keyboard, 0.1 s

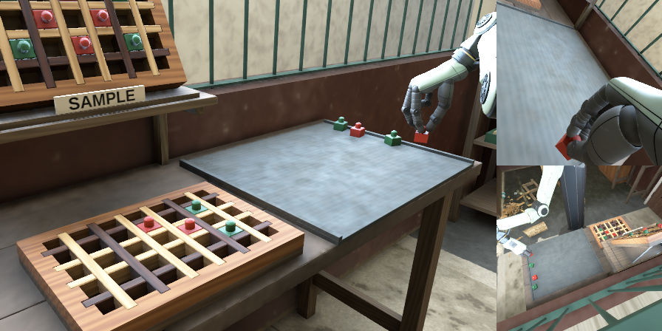R 451 305 1061, 0 100 0, -99 0 17, 5, tips 19 43 149, 31 65 150, 8 68 150, -14 49 72. Base. Camera 393, 1 37 93, 100 -3 0

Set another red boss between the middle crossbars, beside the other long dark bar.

> a18 r7 s9 e1 x5 ring 0 1 -2
